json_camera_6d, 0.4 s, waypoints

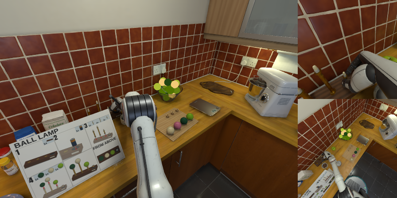R -307 86 1081, -73 52 44, 13 -53 84, 2, tips 20 49 177, 23 80 178, 9 65 89, -14 61 79, -31 59 72. Base. Head -42 32. Camera 1631, 0 -85 -53
{"arm": {"position": [-0.307, 0.086, 1.081], "rotation": [-0.669, -0.668, -0.325, 0.128, -0.534, 0.836], "gripper": 0.002, "thumb": [0.020, 0.049, 0.177], "index": [0.023, 0.080, 0.178], "middle": [0.009, 0.065, 0.089], "ring": [-0.014, 0.061, 0.079], "little": [-0.031, 0.059, 0.072]}, "base": [0.000, 0.000, 0.000], "head": [-0.732, 0.560]}

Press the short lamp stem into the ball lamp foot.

{"arm": {"position": [-0.294, 0.081, 1.075], "rotation": [-0.670, -0.668, -0.324, 0.128, -0.534, 0.836], "gripper": 0.020, "thumb": [0.022, 0.035, 0.177], "index": [0.022, 0.096, 0.178], "middle": [0.009, 0.064, 0.094], "ring": [-0.014, 0.059, 0.084], "little": [-0.031, 0.057, 0.077]}, "base": [0.000, 0.000, 0.000], "head": [-0.732, 0.560]}
